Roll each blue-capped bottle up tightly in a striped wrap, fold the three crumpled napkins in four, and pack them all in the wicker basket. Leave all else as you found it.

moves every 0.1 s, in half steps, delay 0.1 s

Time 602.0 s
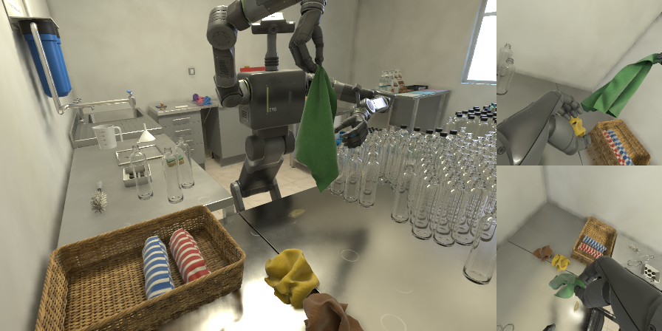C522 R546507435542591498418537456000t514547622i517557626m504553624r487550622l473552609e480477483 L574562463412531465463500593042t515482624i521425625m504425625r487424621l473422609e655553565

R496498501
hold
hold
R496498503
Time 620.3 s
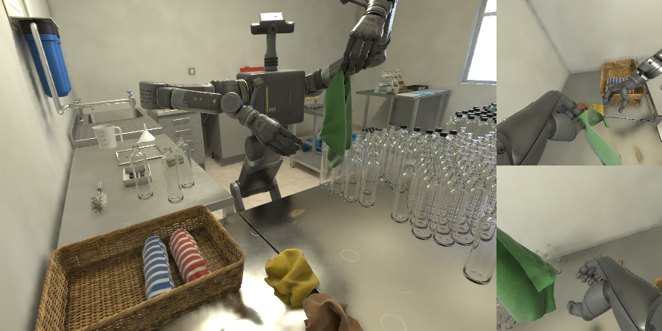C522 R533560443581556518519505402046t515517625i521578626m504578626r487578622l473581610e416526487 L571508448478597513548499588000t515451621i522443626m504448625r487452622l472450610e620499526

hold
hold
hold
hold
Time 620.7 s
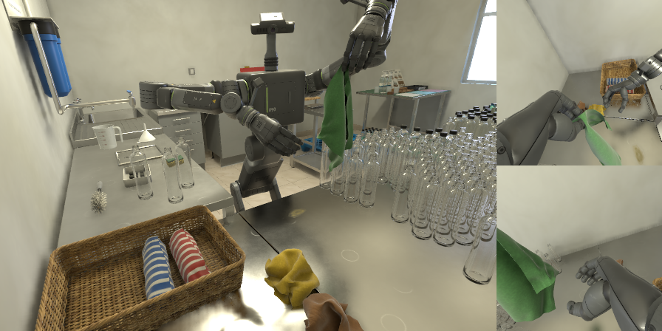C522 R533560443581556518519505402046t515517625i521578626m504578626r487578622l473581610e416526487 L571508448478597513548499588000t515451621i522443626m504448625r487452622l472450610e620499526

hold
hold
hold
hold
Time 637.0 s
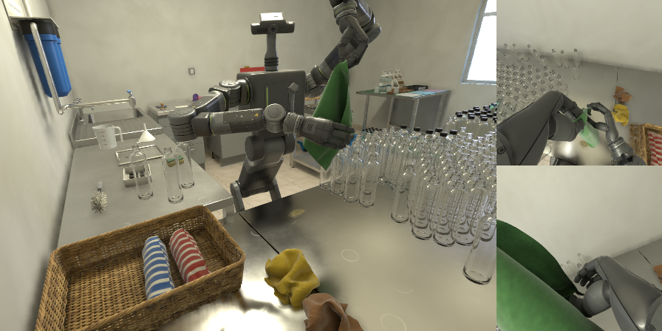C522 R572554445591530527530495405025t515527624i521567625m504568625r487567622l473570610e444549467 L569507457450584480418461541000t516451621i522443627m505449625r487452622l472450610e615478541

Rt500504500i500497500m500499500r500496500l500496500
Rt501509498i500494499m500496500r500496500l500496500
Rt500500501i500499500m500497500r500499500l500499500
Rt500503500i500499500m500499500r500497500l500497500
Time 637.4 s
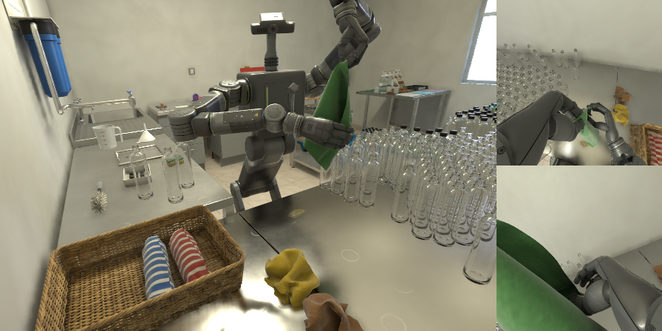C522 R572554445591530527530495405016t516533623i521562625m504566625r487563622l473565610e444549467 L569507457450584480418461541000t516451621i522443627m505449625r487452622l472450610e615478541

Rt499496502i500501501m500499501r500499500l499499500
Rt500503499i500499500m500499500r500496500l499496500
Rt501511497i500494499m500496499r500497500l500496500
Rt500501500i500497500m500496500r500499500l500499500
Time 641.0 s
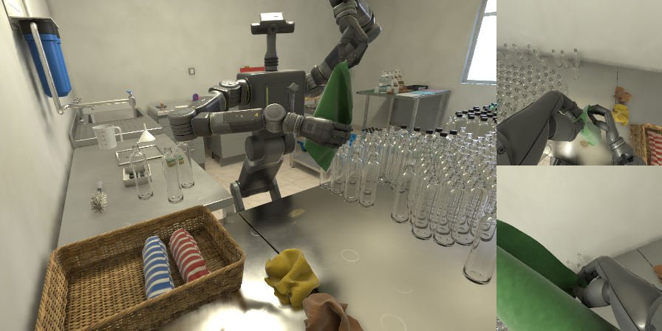C522 R572555445591531527529495405000t516546622i524556626m505552624r487550622l473552610e444548467 L569507457450584480418461542000t516451621i522443627m505449625r487452622l472450610e615478541

R467504488497506517500e479464506 L509520496502518491500
R460508486495508524500e477462509 L511524494502522489500
R460510484495508526500e479456506 L511530494502524487500
R460512484495506527500e481460508 L513532493502524487500e507516493
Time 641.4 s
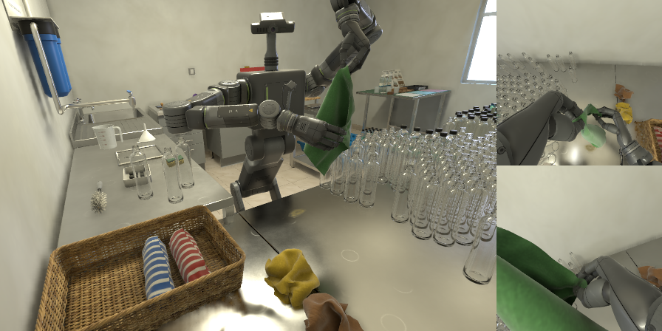C522 R565557442588541522526496403000t516546622i524556626m505552624r487550622l473552610e440541469 L570511456453587487421465551000t516451621i522443627m505449625r487452622l472450610e617480539

R462512483495506527500e483468507 L513536493502524487500e506516491
R464506485493504526500e487468507 L513532491500526488500e511510492
R466512484493502526500 L513540491500524488500
R470510484493500524500 L514540491500524488500
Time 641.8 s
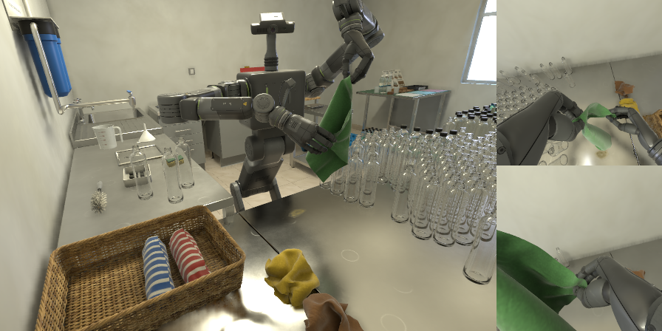C522 R557560438580557517522497403000t516546622i524556626m505552624r487550622l473552610e436534470 L573519454459591496428471564000t516451621i522443626m505449625r487452622l472450610e618483537

R472510483493498524500 L514542491498526488500
R474510485491496524500 L514542491498526488500
R479510486491494524500 L513540493498524490500
R481508486492494522500 L515540493498524490500
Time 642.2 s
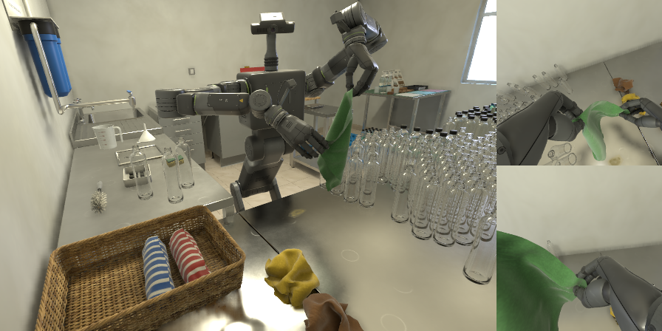C522 R551563433569571514524496403000t516546622i524556626m505552624r487550622l473552610e435530471 L576528452467594501439477576000t516451621i522444626m505449625r487452622l472450610e621488536

R483508485493494524500 L517542493496526491500
R483508485493494524500 L516544491496526489500
R485508487493492524500 L514544491496526489500e511520496
R485508487493492524500 L514546491496524491500e511520496
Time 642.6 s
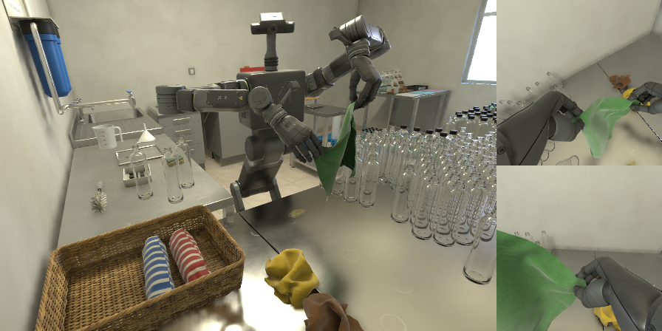C522 R546566430556582513529495404000t516547622i524556626m505552624r487550622l473552610e436528470 L579537450474597505452483586000t515451621i522444626m505449625r487452622l472450610e625493534

R487510486493492526500 L517550493496524491500
R489510488491492526500 L517552493496522489500
R494512489491492526500e521480492 L514554491496520489500
R496512493491492526500 L514556489494518491500
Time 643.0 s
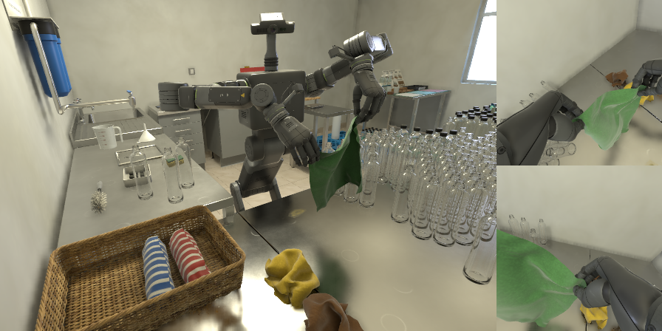C522 R543569427541591511535496406000t516547622i524557626m505552624r487550622l473552610e439525469 L582547448483598506466488593000t515451621i522444626m505449625r487452622l472450610e628498533

R499514494491492524500 L513558491494514491500
R500514498491490524500 L513560493494512491500e509522492
R500516498492490522500 L511562494494510491500e504520491
R502516498492488522500 L509560492494510491500
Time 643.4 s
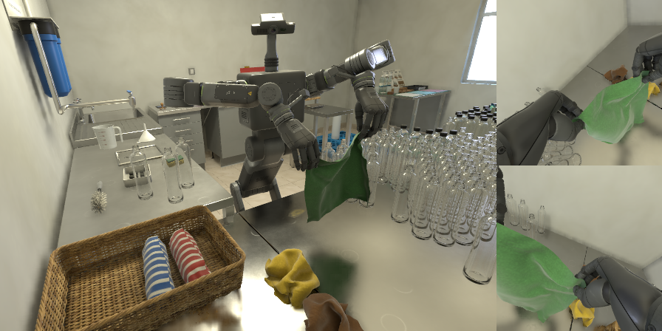C522 R541572425524597508541497409000t516547622i524557626m505552624r487550622l473552610e444522467 L585559445490599505475493597000t515451621i522444626m505449625r487452622l472450610e630503532

R502518498492488522500 L507562494494508493500
R502514502492488520500 L507556494494506493500
R502514502493488516500 L507550496495504495500
R503510504495490513500 L505538497497502495500
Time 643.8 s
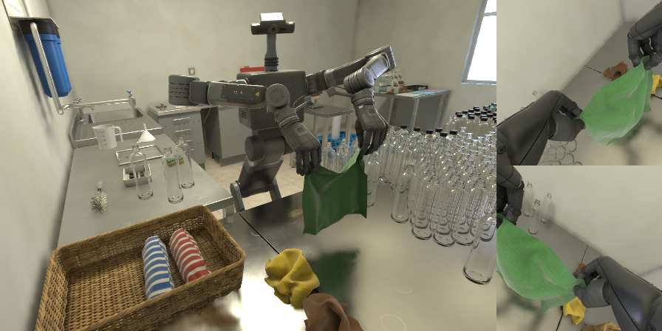C522 R541576424509600504549499413000t516547622i524557626m505552624r487550622l473552610e448521466 L586572443496600501481498598000t515451621i522444626m505449625r487452622l472450610e630509530

R502508502496494509500 L504528499497502496500
R500502502497496505500 L502512500
R501500504
hold
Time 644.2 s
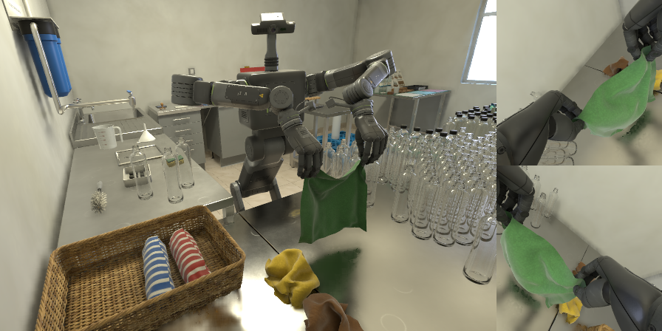C522 R541578423502600501554500416000t516547622i524557626m505552624r487550622l473552610e450521465 L587578442498600500482500598000t515451621i522444626m505449625r487452622l472450610e631512529

hold
hold
L501498504
hold
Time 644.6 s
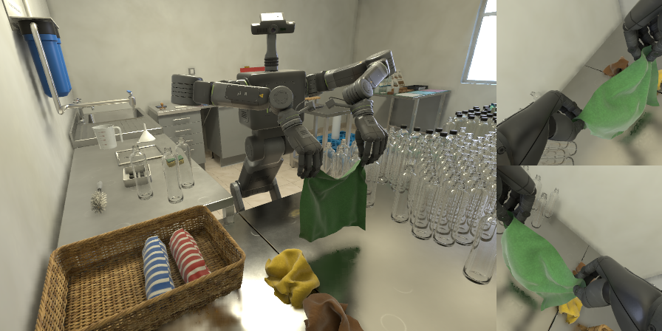C522 R541578424502600501554500416000t516547622i524557626m505552624r487550622l473552610e450521465 L587578442498600500482500598000t515451621i522444626m505449625r487452622l472450610e631512529

hold
hold
hold
hold
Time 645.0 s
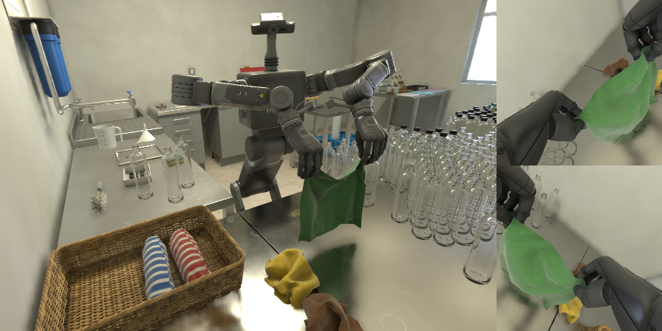C522 R541578423502600501554500416000t516547622i524557626m505552624r487550622l473552610e450521465 L587578442498600500482500598000t515451621i522444626m505449625r487452622l472450610e631512529

hold
hold
hold
hold
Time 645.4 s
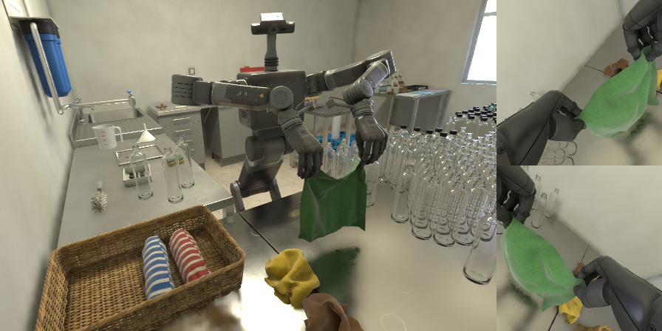C522 R541578423502600501554500416000t516547622i524557626m505552624r487550622l473552610e450521465 L587578442498600500482500598000t515451621i522444626m505449625r487452622l472450610e631512529

hold
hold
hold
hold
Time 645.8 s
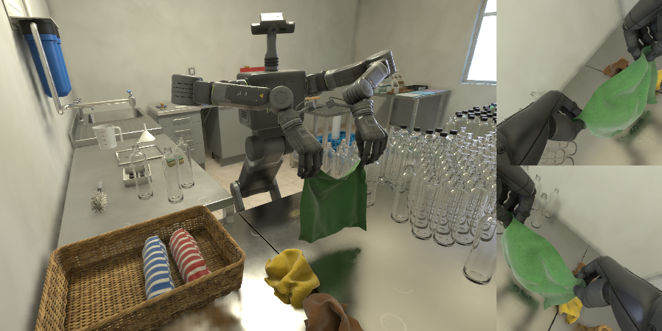C522 R541578423502600501554500416000t516547622i524557626m505552624r487550622l473552610e450521465 L587578442498600500482500598000t515451621i522444626m505449625r487452622l472450610e631512529

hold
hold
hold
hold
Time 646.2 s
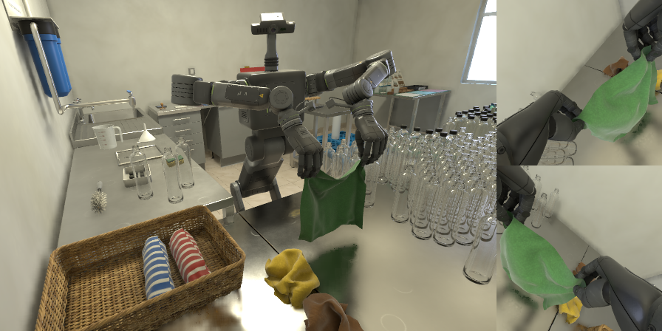C522 R541578423502600501554500416000t516547622i524557626m505552624r487550622l473552610e450521465 L587578442498600500482500598000t515451621i522444626m505449625r487452622l472450610e631512529

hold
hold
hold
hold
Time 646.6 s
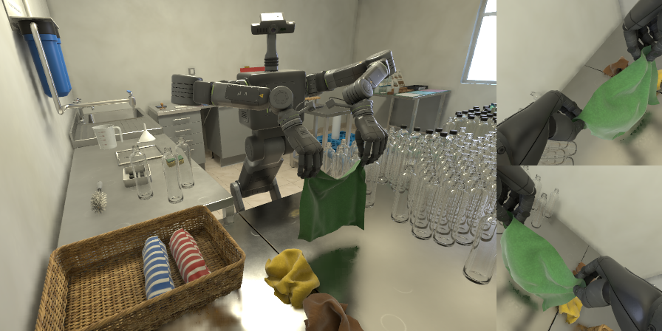C522 R541578423502600501554500416000t516547622i524557626m505552624r487550622l473552610e450521465 L587578442498600500482500598000t515451621i522444626m505449625r487452622l472450610e631512529

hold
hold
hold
R504502497 L506504499
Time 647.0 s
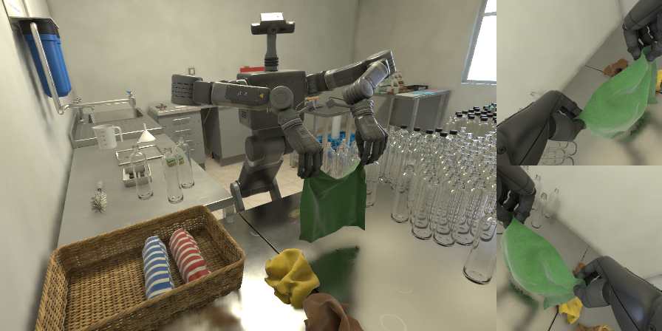C522 R541578423502600501554500416000t516547622i524557626m505552624r487550622l473552610e450521465 L587578442498600500482500598000t515451621i522444626m505449625r487452622l472450610e631512529

R507508493498502502500 L511510494500498498500
R509518486 L516520491e494508491
R509526484498504502500 L520526488500498498500
R506536489 L516536491500498498500
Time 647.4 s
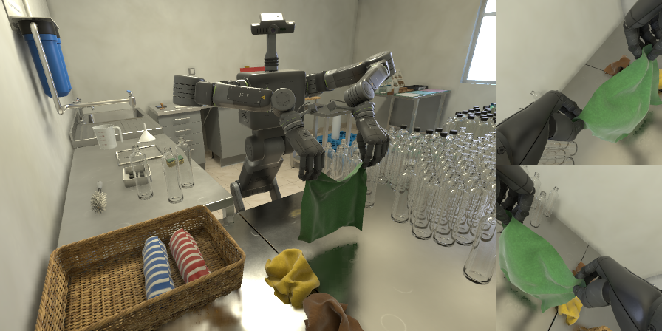C522 R542580422501600501553500415000t516547622i524557626m505552624r487550622l473552610e452522464 L589580441499600500481500598000t515451621i522444626m505449625r487452622l472450610e630513528

R505546495 L509544496
R500548502 L503548504
R498548509 L500548508
R493544518 L493544518e499518494
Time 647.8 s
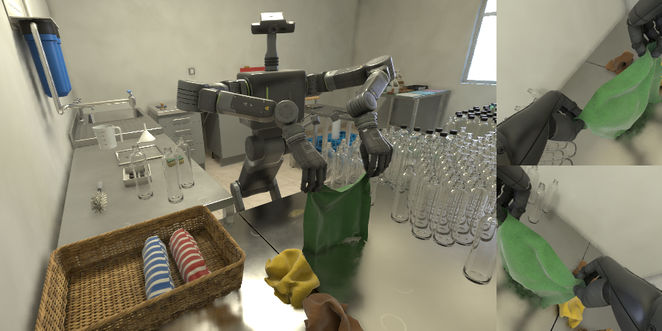C522 R543589420500600500552500415000t516547622i524557626m505552624r487550622l473552610e455526463 L591589439500600500480500598000t515451621i522444626m505449625r487452622l472450610e630517526

R491540526 L489538527
R487532535e486512503 L487532537
R484526542e486506503 L484528542
R482522544 L482524544
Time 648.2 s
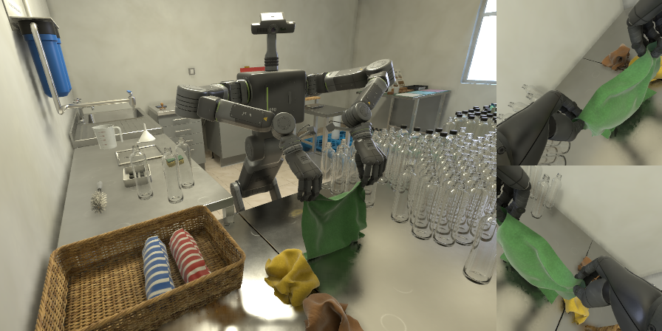C522 R541598424501600500552500415000t516547622i524557626m505552624r487550622l473552610e453529463 L589597443500600500480500598000t515451621i522444626m505449625r487452622l472450610e631521526

R482522544 L482524544
R482526544 L484526544
R482528542 L484528542
R484530542 L484528542e505508503
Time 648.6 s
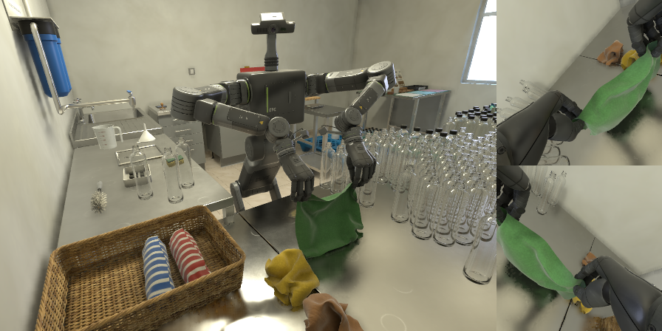C522 R537603432501600500552500415000t516547622i524557626m505552624r487550622l473552610e448532464 L586603452500600500480500598000t515451621i522444626m505449625r487452622l472450610e633523528

R484532542 L484530542
R484530542e489512504 L484530540
R484526540 L484530540502500500500
R484528542 L484530542
